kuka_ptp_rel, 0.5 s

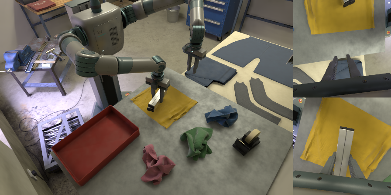R joints 105 17 -114 95 -77 70 -32, 607 -37 51, 0 0 -100, 96 27 0, 41. L joints 116 37 -122 97 -71 73 -39, 635 247 117, 0 0 -100, -100 -1 0, 32. Torso joints 659. Base. Camera 1134 -585 887, -51 45 -73, 70 71 -5

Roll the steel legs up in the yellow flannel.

R: PTP_REL {A1 -0.82, A2 -4.78, A3 -1.63, A4 -4.63, A5 1.14, A6 -1.55, A7 12.02}
R: GRIP(0.7)
L: PTP_REL {A1 0.08, A2 0.01, A3 0.03, A4 -0.02, A5 0.07, A6 0.09, A7 -0.03}
SET_torso({t1 -1.0})
